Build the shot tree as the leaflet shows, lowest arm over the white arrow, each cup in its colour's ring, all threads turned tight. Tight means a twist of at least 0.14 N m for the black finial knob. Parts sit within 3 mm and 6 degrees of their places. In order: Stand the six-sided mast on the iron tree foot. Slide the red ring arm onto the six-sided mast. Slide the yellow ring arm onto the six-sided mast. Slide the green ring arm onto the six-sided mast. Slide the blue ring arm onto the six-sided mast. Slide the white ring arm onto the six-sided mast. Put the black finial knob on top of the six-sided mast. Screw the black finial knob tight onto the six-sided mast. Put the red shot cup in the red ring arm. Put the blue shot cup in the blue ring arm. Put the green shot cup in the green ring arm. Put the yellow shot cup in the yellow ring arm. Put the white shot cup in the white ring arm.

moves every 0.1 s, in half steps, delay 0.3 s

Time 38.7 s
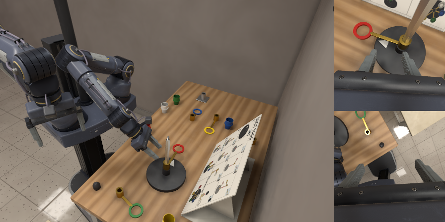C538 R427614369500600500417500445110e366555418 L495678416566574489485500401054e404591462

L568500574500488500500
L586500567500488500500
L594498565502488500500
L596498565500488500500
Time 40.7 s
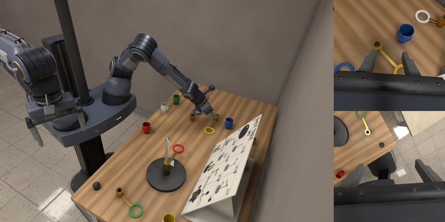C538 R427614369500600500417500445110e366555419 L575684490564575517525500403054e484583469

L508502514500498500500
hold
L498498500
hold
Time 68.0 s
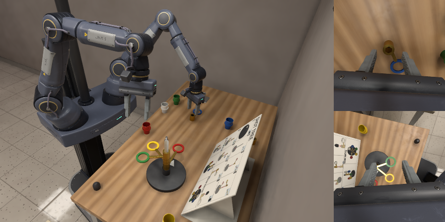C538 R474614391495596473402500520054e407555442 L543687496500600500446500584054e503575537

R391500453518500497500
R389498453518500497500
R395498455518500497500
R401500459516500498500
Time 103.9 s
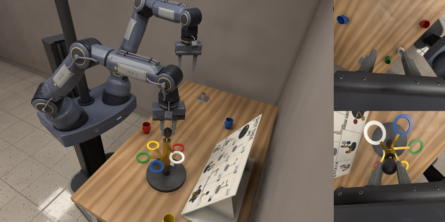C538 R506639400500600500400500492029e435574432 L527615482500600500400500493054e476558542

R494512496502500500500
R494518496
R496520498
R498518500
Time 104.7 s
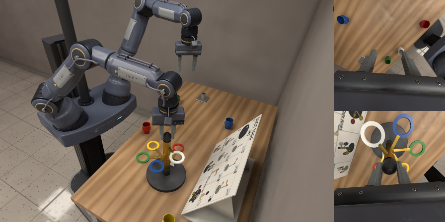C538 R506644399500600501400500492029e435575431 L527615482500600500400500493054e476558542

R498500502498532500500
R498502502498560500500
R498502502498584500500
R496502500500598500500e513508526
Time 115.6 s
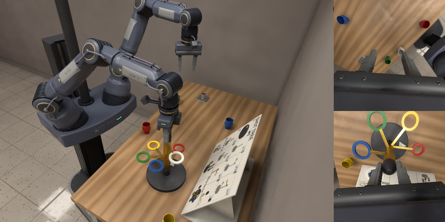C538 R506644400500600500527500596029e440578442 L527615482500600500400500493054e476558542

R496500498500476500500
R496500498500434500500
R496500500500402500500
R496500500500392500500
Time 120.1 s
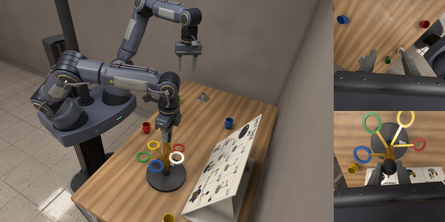C538 R506644400500600500543500590029e428579410 L527615482500600500400500493054e476558542

R496498500500614500500
R496498500500614500500
R498498500500612500500
R498498500500614500500
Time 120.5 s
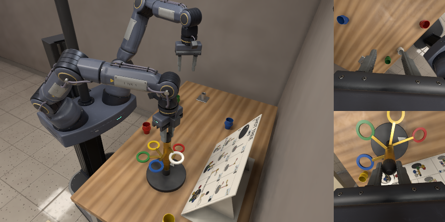C538 R506645400500600500582500558029e429577413 L527615482500600500400500493054e476558542

R498498500500612500500
R496498500500616500500
R496498500500616500500
R496498500500614500500
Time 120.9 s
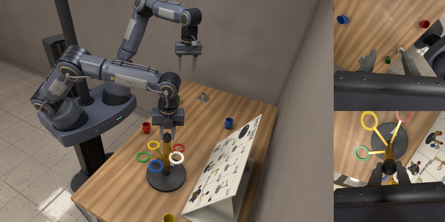C538 R506645400500600500598500482029e430576417 L527615482500600500400500493054e476558542

R496498500500612500500
R496498500498614500500
R498498500498614500500e513498530
R498498498500614500500
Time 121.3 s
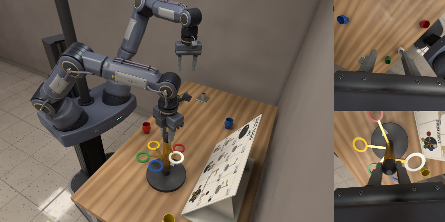C538 R506645400500600501554501416029e431575421 L527615482500600500400500493054e476558542

R496498498500614500500
R496498500498614500500
R496498500498614500500
R496498500500614502500
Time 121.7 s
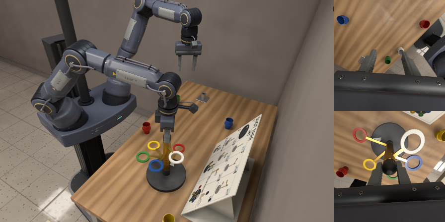C538 R506645400500600501475501403029e433574426 L527615482500600500400500493054e476558542

R496498498500616502500
R496498500498612502500
R496498500498612502500
R496498500500614500500
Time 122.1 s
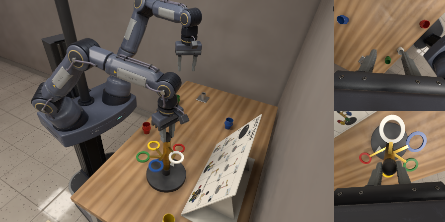C538 R506645400500600501412501452029e434574430 L527615482500600500400500493054e476558542

R496498500500614500500
R496496500500612500500e517510526
R496496500500614502500
R496496500500616500500
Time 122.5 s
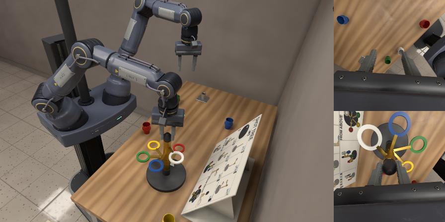C538 R506645400500600500408500540029e436575435 L527615482500600500400500493054e476558542

R496496500500614500500
R496496500500614500500
R498496500500614500500
R496496500500590500500
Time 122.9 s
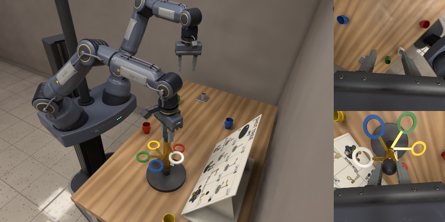C538 R506645400500600500466500594029e439577440 L527615482500600500400500493054e476558542

R496496500500546500500
hold
R496496500500502500500
hold
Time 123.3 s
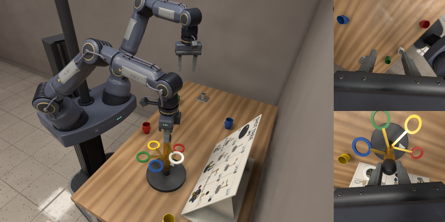C538 R506645400500600500525500597029e440578442 L527615482500600500400500493054e476558542

hold
R496496500500500500511
hold
hold
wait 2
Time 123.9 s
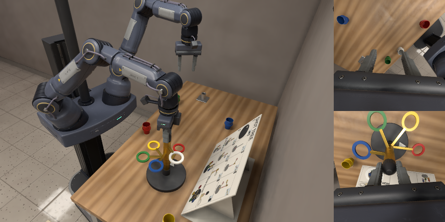C538 R506645400500600500527500596029e440578442 L527615482500600500400500493054e476558542

hold
R498502500500476500500
R498500500500434500500
R496498498500402500500
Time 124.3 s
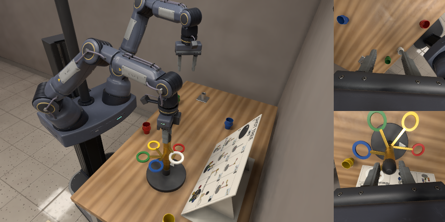C538 R506644400500600500527500596040e440578442 L527615482500600500400500493054e476558542

R496498500500390500500
R496500500500388500500e494494484
R498498500500388500500
R498498500500388500500
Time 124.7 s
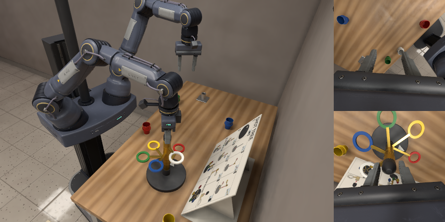C538 R506644400500600500477500597040e439577439 L527615482500600500400500493054e476558542

R496498500502390500500
R496498500502388500500
R496498500500388500500
R496498500500388498500
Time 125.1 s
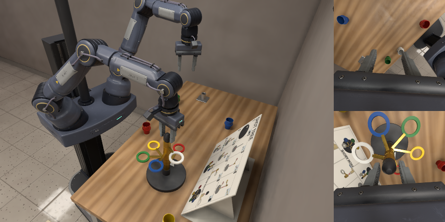C538 R506645400500600499415500552040e437575435 L527615482500600500400500493054e476558542

R496498500500386500500
R498500498500388500500
R498500500500390500500
R496498500500390500500
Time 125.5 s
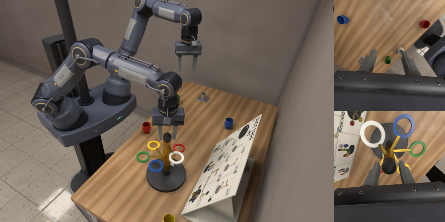C538 R506644400500600500403500475040e434574430 L527615482500600500400500493054e476558542

R496498500500390500500e496502484
R496498500500390500500
R498498500500390500500
R498498500500386500500
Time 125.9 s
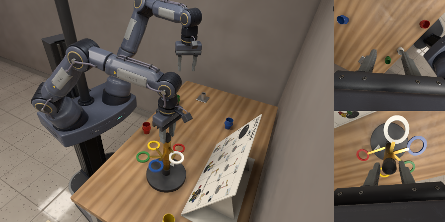C538 R506644400500600500450500413040e433574426 L527615482500600500400500493054e476558542

R498498500500388500500
R496498500500388500500
R496498500500388500500
R496500500500390500500
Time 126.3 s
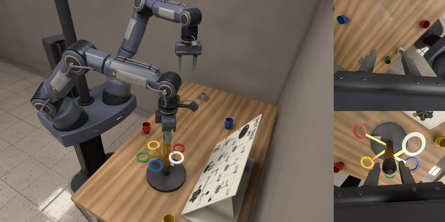C538 R506644400500600500526500404040e431575422 L527615482500600500400500493054e476558542

R496500500500388500500
R496498500500388500500
R496498500500386500500
R498498500500390500500
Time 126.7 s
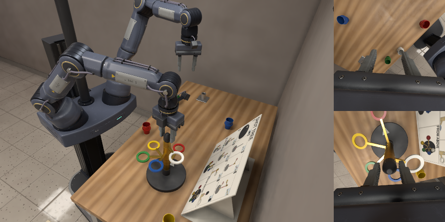C538 R506645400500600500587500451040e430576417 L527615482500600500400500493054e476558542

R498500500500390500500
R498498500500388500500
R496498500500388500500
R496498500502404500500
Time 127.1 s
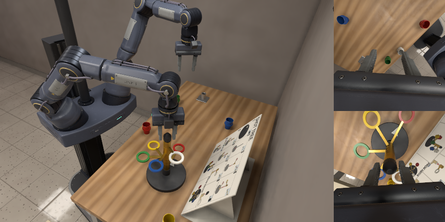C538 R506644400499600500596501528040e429577413 L527615482500600500400500493054e476558542

R496502500502430500500e500506494
R498502500500460498500
R498500502500484498500
hold
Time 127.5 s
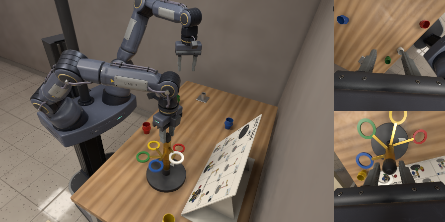C538 R506644400499600500553500585040e429579410 L527615482500600500400500493054e476558542

hold
R498498500500502500492
hold
hold
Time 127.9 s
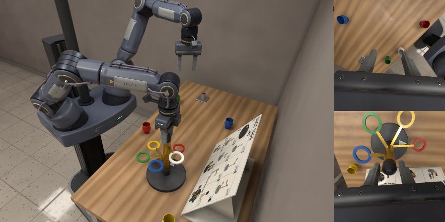C538 R506645400500600500542500591040e428578410 L527614482500600500400500493054e476558542

hold
R496498500500500500492
R496498500500500500492
hold
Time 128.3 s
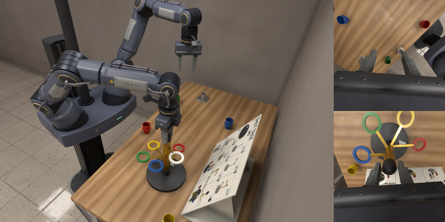C538 R506645400500600500543500590032e428578410 L527615482500600500400500493054e476558542

hold
R496498500500522500492
R496498500500564500500
R496498500500598500500
R498498500500608500500
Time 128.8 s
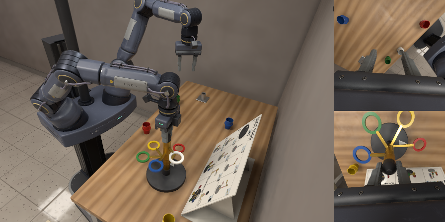C538 R506645400500600500544500590029e428578410 L527615482500600500400500493054e476558542

R498498500500608500500
R498498500500612500500
R496498500500612500500
R496498500500610500500
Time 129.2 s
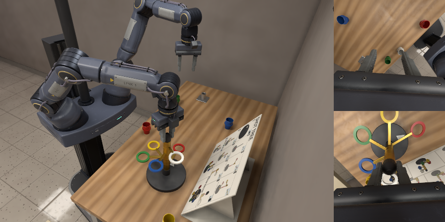C538 R506645400500600500590500544029e429577414 L527615482500600500400500493054e476558542

R496498500500610500500
R496498500500608500500
R496498500500610500500
R498498500500610500500
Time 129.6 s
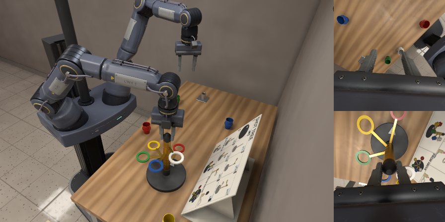C538 R506645400500600500591500458029e430575417 L527615482500600500400500493054e476558542

R498498500500612502500
R496498500500612502500
R496498500500608500500
R496498500500612500500
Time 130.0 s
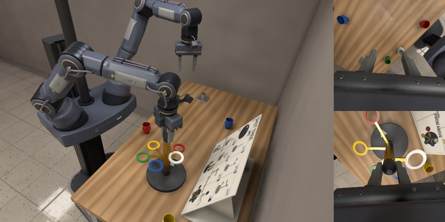C538 R506645400500600500542500409029e431575421 L527615482500600500400500493054e476558542

R496498500500610500500e513502528
R496498500500610500500
R496498500500608500500
R496498500500610500500
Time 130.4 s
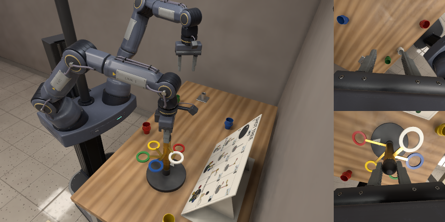C538 R506645400500600500466501406029e433574426 L527615482500600500400500493054e476558542

R496498500500610502500
R496498500500610502500
R496498500500610500500
R496498500500612500500
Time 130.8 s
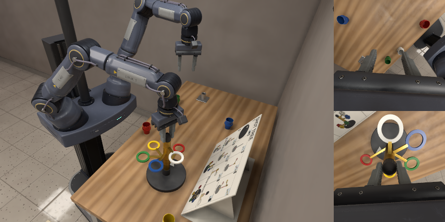C538 R506645400500600500406500466029e434575431 L527615482500600500400500493054e476558542

R496498500500612500500
R496496500500608500500
R496496500500610500500
R496498500500612500500
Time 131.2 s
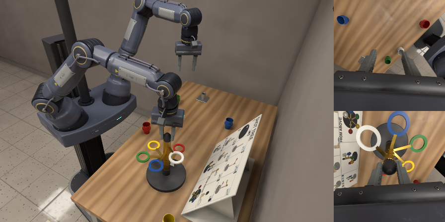C538 R506645400500600500409500542029e436575435 L527615482500600500400500493054e476558542

R496498498500590500500e515510520
R496498498500550500500
hold
hold
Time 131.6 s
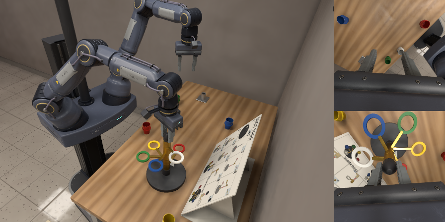C538 R506645400500600500454500589030e438577439 L527615482500600500400500493054e476558542

hold
hold
R498498500500518500500
R498498500500530500500
R496498500500526500500
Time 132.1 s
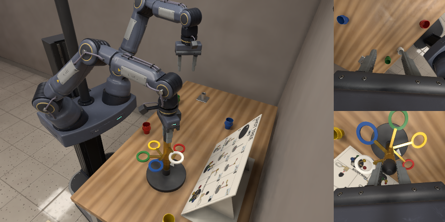C538 R506645400500600500465500594029e439577440 L527615482500600500400500493054e476558542

R496498498
hold
hold
R496498498500494500500
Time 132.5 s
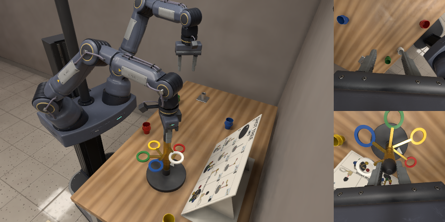C538 R506645400500600500479500598029e439577440 L527615482500600500400500493054e476558542

R496498498500484500500
R496498500500480500500
R496498500498482500500
R496498500498488500500
